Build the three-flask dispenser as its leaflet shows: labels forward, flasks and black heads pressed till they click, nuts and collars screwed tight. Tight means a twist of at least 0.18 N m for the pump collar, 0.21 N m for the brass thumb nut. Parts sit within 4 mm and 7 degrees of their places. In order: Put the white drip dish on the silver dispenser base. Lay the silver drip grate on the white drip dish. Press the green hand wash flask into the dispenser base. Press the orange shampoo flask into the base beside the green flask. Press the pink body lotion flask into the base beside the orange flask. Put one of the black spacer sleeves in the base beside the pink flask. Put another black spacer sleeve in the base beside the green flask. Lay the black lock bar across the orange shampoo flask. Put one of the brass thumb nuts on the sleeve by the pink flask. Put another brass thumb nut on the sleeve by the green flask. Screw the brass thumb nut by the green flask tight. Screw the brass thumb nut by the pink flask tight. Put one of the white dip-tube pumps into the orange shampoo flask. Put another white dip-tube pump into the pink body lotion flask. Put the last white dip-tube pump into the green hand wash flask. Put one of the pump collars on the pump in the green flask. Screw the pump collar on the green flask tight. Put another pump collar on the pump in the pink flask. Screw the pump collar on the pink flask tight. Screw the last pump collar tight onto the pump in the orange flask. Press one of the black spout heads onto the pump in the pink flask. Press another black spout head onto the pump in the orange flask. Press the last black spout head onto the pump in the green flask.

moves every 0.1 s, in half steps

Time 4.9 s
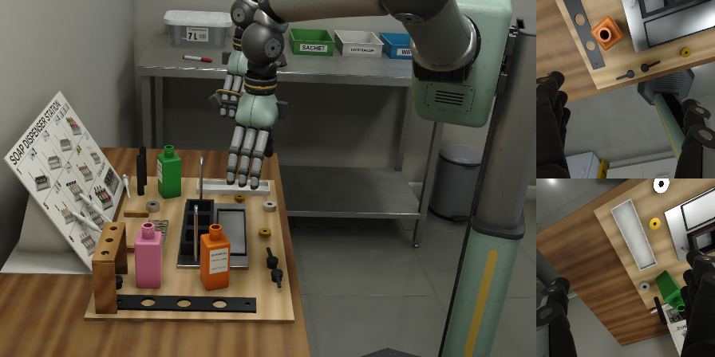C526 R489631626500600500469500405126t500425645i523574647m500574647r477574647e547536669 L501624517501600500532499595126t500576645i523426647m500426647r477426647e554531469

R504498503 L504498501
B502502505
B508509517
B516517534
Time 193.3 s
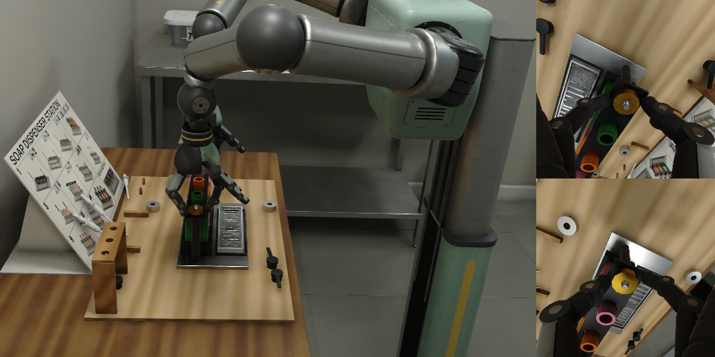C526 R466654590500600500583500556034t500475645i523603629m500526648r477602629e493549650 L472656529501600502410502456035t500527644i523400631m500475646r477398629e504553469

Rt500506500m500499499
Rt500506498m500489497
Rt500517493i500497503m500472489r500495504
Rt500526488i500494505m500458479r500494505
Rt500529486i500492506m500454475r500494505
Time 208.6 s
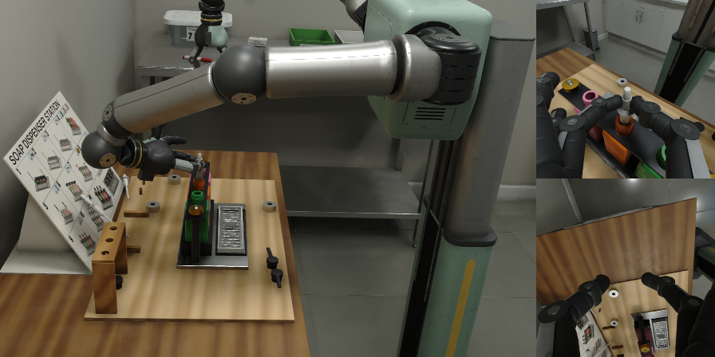C526 R463627677499600500600501492035t500473645i523601630m500526646r477602629e533545698 L468645559574532559562501421006t500513644i523422644m500490646r477422645e494576500

L503534496
L503524496
L504512499
L504504499
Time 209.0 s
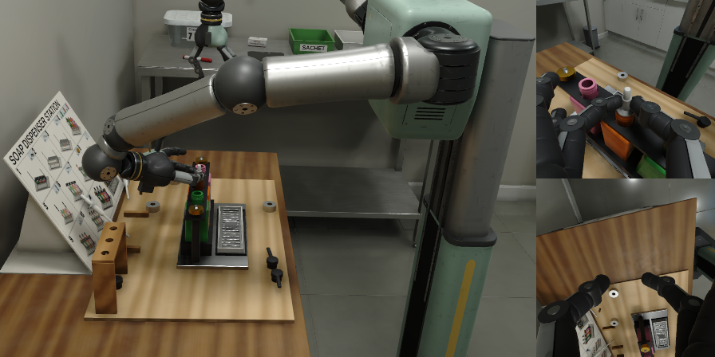C526 R463627677499600500600501492035t500473645i523601630m500526646r477602629e533545698 L468651558574532559562501422006t500513644i523422644m500490646r477422645e494581502

hold
hold
Lt500492497m500511496
Lt500498499m500503499
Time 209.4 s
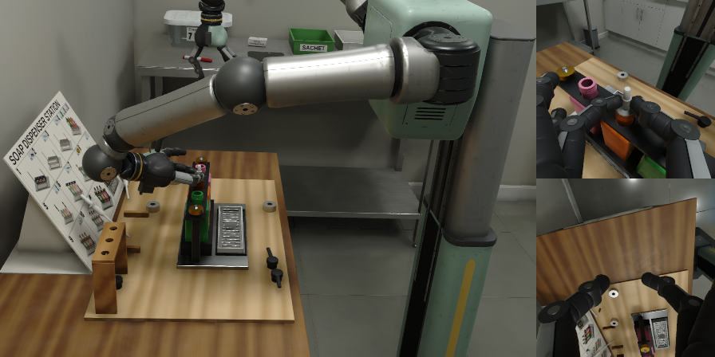C526 R463627677499600500600501492035t500473645i523601630m500526646r477602629e533545698 L468651558574532559562501422006t500513644i523422644m500490646r477422645e494581502

Lt500501500m500499500
hold
Lt500501500
Lt500501500m500500499
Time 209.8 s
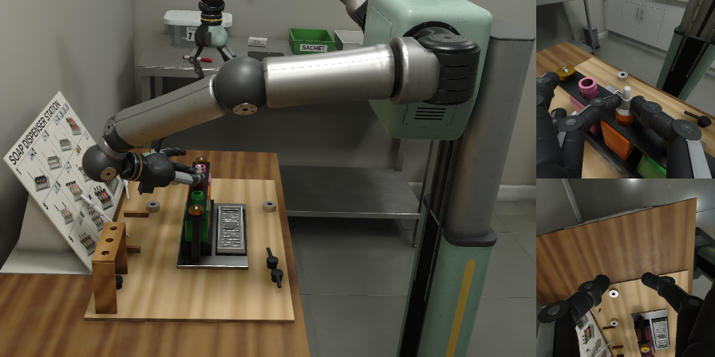C526 R463627677499600500600500492035t500473645i523601630m500526646r477602629e533545698 L468651558574532559562501422010t500515644i523422644m500488646r477422645e494581502

Lt500504500i500498499m500496500r500498499
Lt500504500m500496500
Li500495498m500496500r500495497
Lt500501500i500486493r500487492
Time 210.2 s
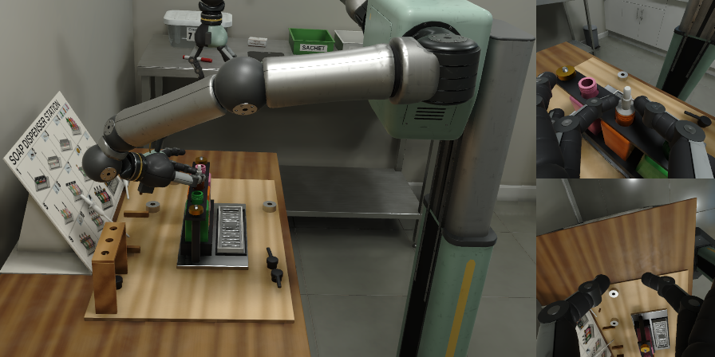C526 R463627677499600500600501492035t500473645i523601630m500526646r477602629e533545698 L468651558574532559562501422017t500519644i523418643m500484646r477418643e494581502

L504494499i500484491r500484490
L504486499i500485490r500485490
L504472499i500490492m500499500r500490492
L504452499502500502500t500501500i500493494r500493494
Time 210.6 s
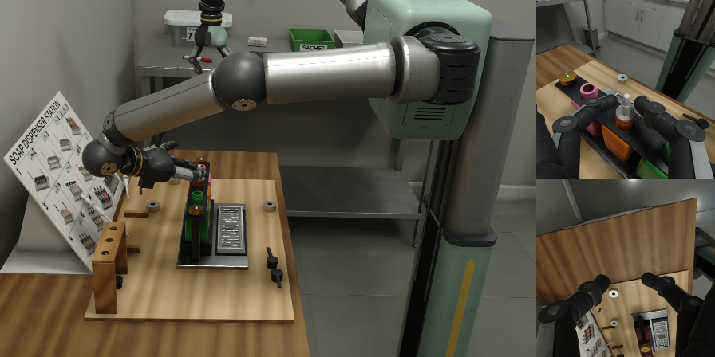C526 R463627677499600500600500492035t500473645i523601630m500526646r477602629e533545698 L468647559574532559562501422018t500519644i523401632m500483646r477402632e494579501

L500444498503502507500t500502500m500498500
L492452497509508520500r500497498
L484472498519516537500
L474486498526524556500
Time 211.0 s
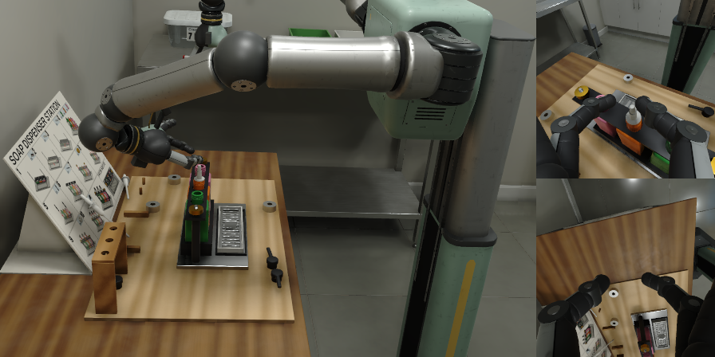C526 R463627677499600500600501492035t500473645i523601630m500526646r477602629e533545698 L465639559571541557553522418021t500520644i523398630m500481646r477397629e494569498

L468492497533532569500
L464494497534542576500
L462494499531548579500
L460494500529556579500
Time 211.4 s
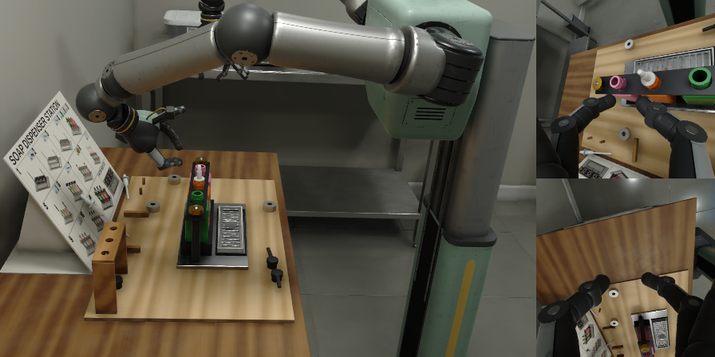C526 R463627677500600500600500492035t500473645i523601630m500526646r477602629e533545698 L456639559558565550501560420022t500520644i523398630m500481646r477398629e495558497

L460494498525560576500
L460494498522564572500
L460494498516568571500
L462496499510572568500
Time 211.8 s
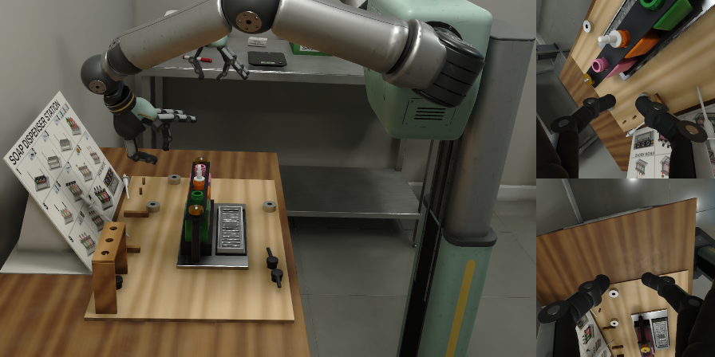C526 R463627677499600500600500492035t500473645i523601630m500526646r477602629e533545698 L446639559538584538434553447022t500520644i523398630m500481646r477398629e497546503

L462496499507576566500
L464496499501578561500
L464494499496580558500
L464496499490582553500
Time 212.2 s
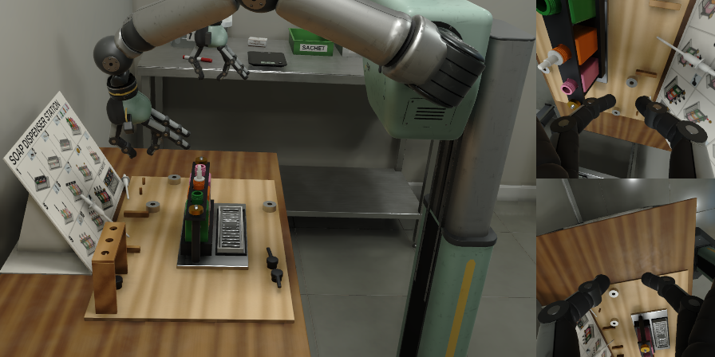C526 R463627677499600500600501492035t500473645i523601630m500526646r477602629e533545698 L437639559514596523401515499022t500520644i523398630m500481646r477398629e499538510

L462496499487586551500
L462496499481586548500
L464498501474586543500
L464504501468586540500
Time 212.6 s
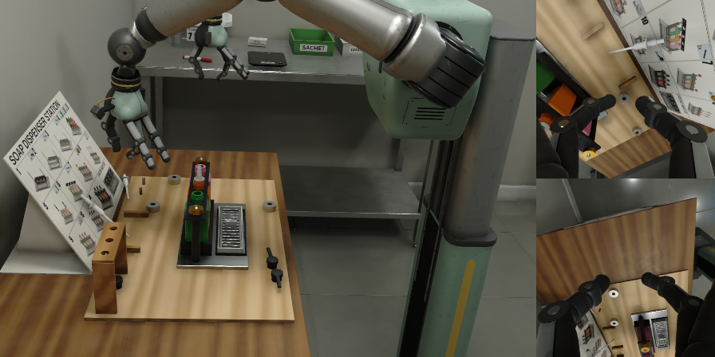C526 R463627677499600500600501492035t500473645i523601630m500526646r477602629e533545698 L428640559490599507421488560022t500520644i523398630m500481646r477398629e501535518

L464516501464586537500
L464538499459584533500
L464558499453582530500
L465572501454572524500
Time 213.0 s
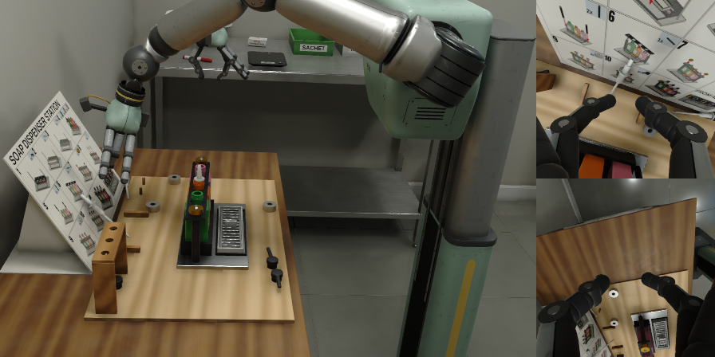C526 R464627677499600500600501492035t500473645i523601630m500526646r477602629e533545698 L419649559466594492474499597022t500520644i523398630m500481646r477398629e501541526

L474572500459558518500
L484556500470540514500
L492532499483522508500
L500512498492510503500
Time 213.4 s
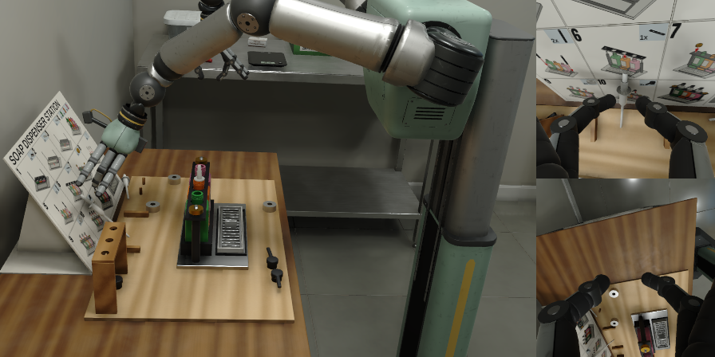C526 R463627677499600500600501492035t500473645i523601630m500526646r477602629e533545698 L414660559455588485500516599022t500520644i523398630m500481646r477398629e498553531

hold
hold
hold
L499508496
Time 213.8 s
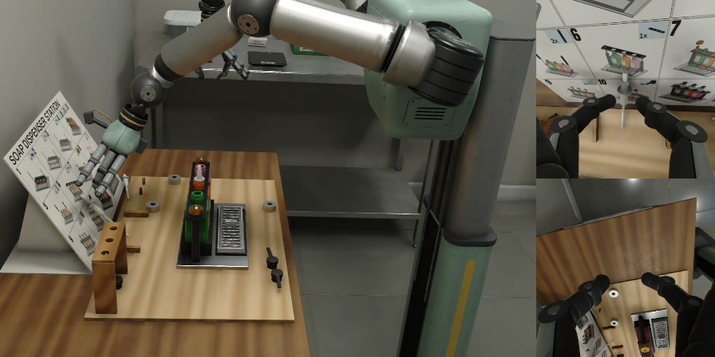C526 R463627677499600500600501492035t500473645i523601630m500526646r477602629e533545698 L414660559455588485500517599022t500520644i523398630m500481646r477398629e498554531

L493516495
L489526492e490552497
L487534490e490562497
L486536488e494560499
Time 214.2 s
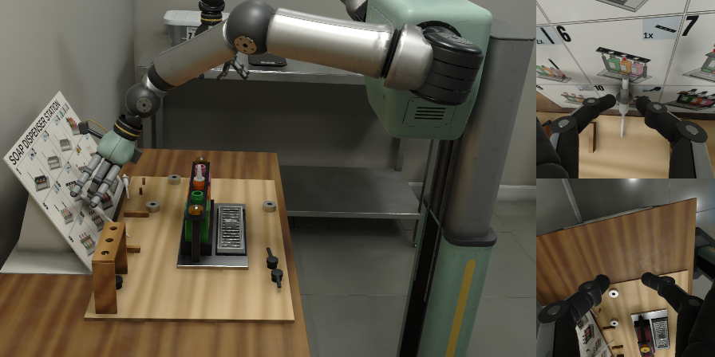C526 R463627677499600500600501492035t500473645i523601630m500526646r477602629e533545698 L411667558455588485500517599022t500520644i523398630m500481646r477398629e497562530

Re496498497 L487530492t500499500m500501500e499556506
L493520495t500496500m500504500e499544508
R504498499 L496510497e499534508
L500502498t500496500m500504500e502524502
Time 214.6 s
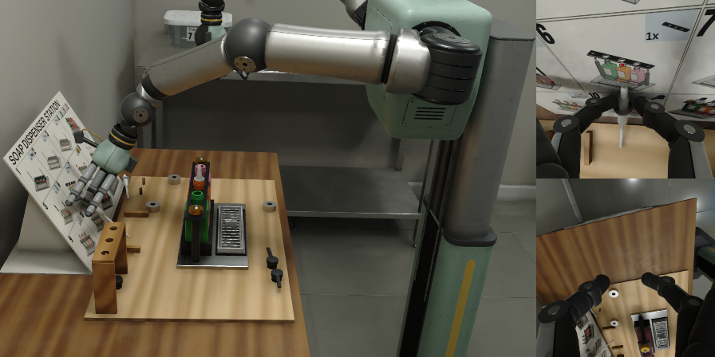C526 R464627677499600500600501492035t500473645i523601630m500526646r477602629e533545698 L409671557455588485500517599015t500517644i523398630m500484646r477398629e496570530

Lt500496500m500504500
L503500496m500504500
Lt500496500m500504500
Lt500496500m500503500
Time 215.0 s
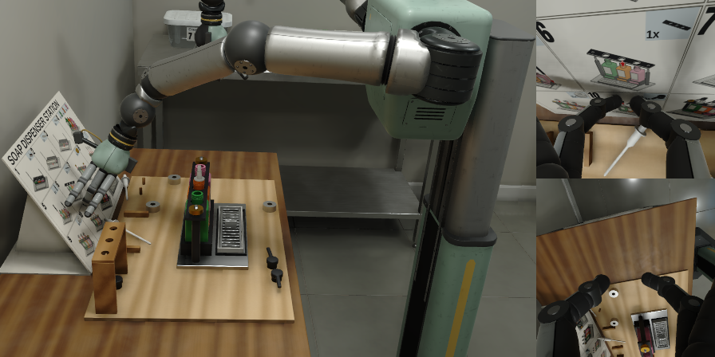C526 R463627677499600500600501492035t500473645i523601630m500526646r477602629e533545698 L409671557455588485500517599007t500513644i523398630m500489646r477398629e496571530

Lt500498499m500504498
Lt500493497i500505504m500511495r500503502
Lt500490495i500506505m500517492r500506505
Lt500502501i500498499m500496502r500499499
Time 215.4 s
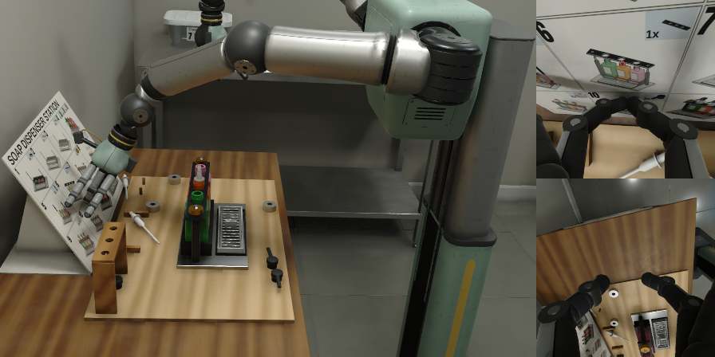C526 R464627677499600500600501492035t500473645i523601630m500526646r477602629e533545698 L409671557455588485500517599000t500509643i523402633m500496643r477401632e496571530

L505496497t500501501i500499499m500498502r500499500
L505488497i500503502r500503502
L505476497502498500500t500495499i500506505m500507497r500504503
L509456495506492499500t500502501i500496497m500498501r500497497e495486481
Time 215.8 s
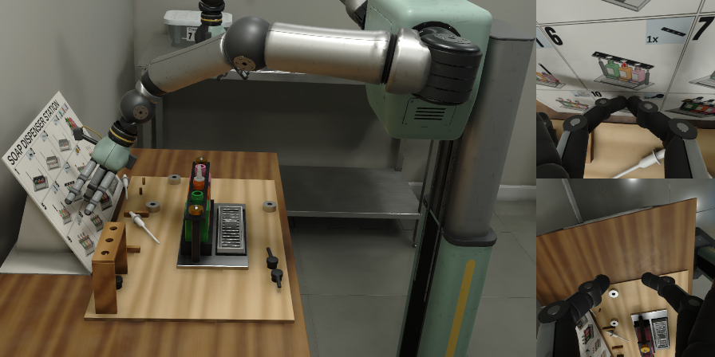C526 R463627677499600500600501492035t500473645i523601630m500526646r477602629e533545698 L409668557455588485499516599000t500510644i523403634m500495645r477406636e496569529

L513436492513484496500t500501502m500496502e493474467
L522422487523470491500t500501501r500491492
L530414486534458487500r500493494
L536406487543444482500r500496496
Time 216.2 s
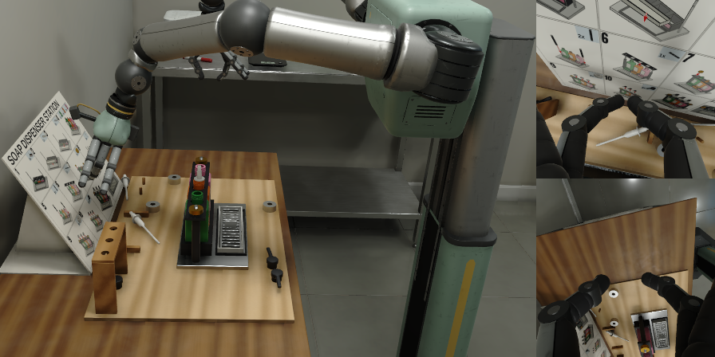C526 R463627677500600500600500492035t500473645i523601630m500526646r477602629e533544698 L413650556464593493474498597003t500511645i523398630m500491647r477399631e495559518

L540408486546434478500r500496497
L542408486542430474500r500499499
L544412486538430471500
L542418486537428469500e510460485
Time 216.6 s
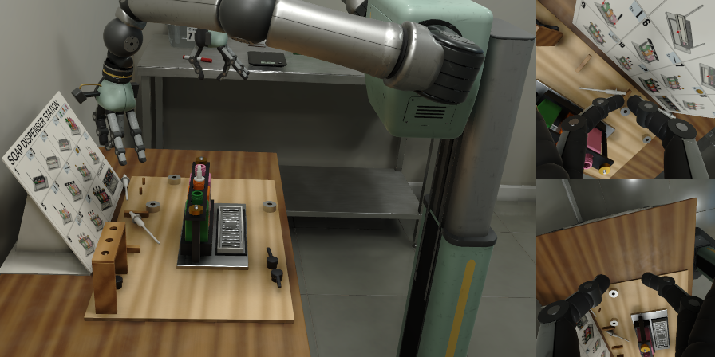C526 R464627677499600500600501492035t500473645i523601630m500526646r477602629e533544698 L421630553483598508428482567003t500511645i523398629m500491647r477397629e495551507

L542430486533428464500e513456494
L542446486530428462500e510464497
L541466484526428459500e507478491
L541486484522430457500e501496494
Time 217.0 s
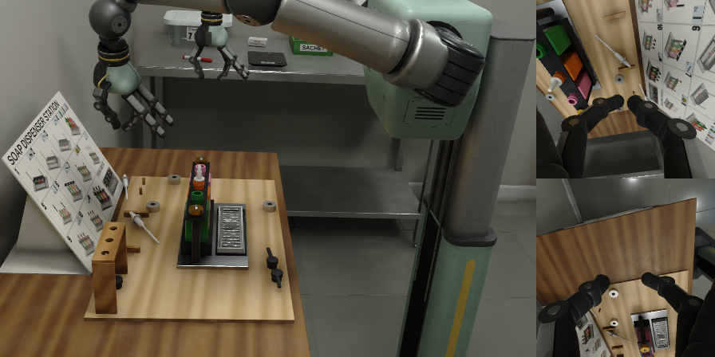C526 R464627677499600500600501492035t500473645i523601630m500526646r477602629e533545698 L430620551503597525401499517003t500511645i523398629m500491647r477397629e498543503

L540496486519432454500e497510493
L542502486513432449500e497512495
L542502486512432447500e497512495
L542500486508434447500e496516497
